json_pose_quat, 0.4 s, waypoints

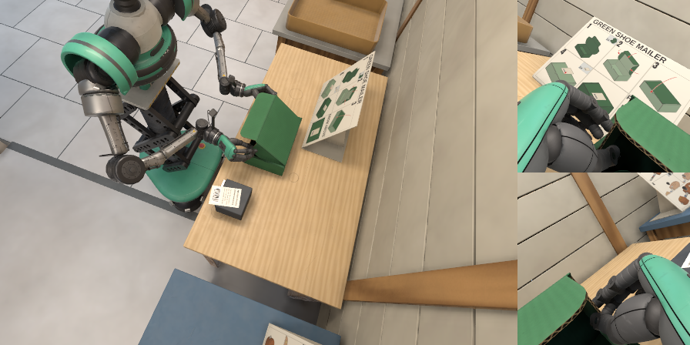R 504 -125 925, 87 41 -27, 47 -85 25, 1, tips 15 38 125, 21 57 127, 5 52 124, -12 49 120, -28 49 109. L 503 120 924, 86 -43 -27, -49 -84 -25, 16, tips 15 -32 124, 21 -62 126, 4 -62 125, -13 -62 121, -28 -65 109. Base. Camera 635 -632 1840, -7 42 -91, 94 34 8
{"right": {"position": [0.504, -0.125, 0.925], "rotation": [0.053, -0.748, -0.271, -0.604], "gripper": 0.001, "thumb": [0.015, 0.038, 0.125], "index": [0.021, 0.057, 0.127], "middle": [0.005, 0.052, 0.124], "ring": [-0.012, 0.049, 0.120], "little": [-0.028, 0.049, 0.109]}, "left": {"position": [0.503, 0.120, 0.924], "rotation": [0.060, 0.746, -0.281, 0.601], "gripper": 0.016, "thumb": [0.015, -0.032, 0.124], "index": [0.021, -0.062, 0.126], "middle": [0.004, -0.062, 0.125], "ring": [-0.013, -0.062, 0.121], "little": [-0.028, -0.065, 0.109]}, "base": [0.000, 0.000, 0.000]}

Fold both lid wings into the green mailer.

{"right": {"position": [0.505, -0.123, 0.925], "rotation": [0.053, -0.749, -0.275, -0.600], "gripper": 0.000, "thumb": [0.016, 0.055, 0.119], "index": [0.019, 0.039, 0.120], "middle": [0.005, 0.050, 0.123], "little": [-0.027, 0.049, 0.109]}, "left": {"position": [0.491, 0.122, 0.927], "gripper": 0.028, "thumb": [0.015, -0.022, 0.124], "index": [0.020, -0.069, 0.124], "middle": [0.004, -0.071, 0.126], "ring": [-0.013, -0.071, 0.122], "little": [-0.028, -0.073, 0.109]}}
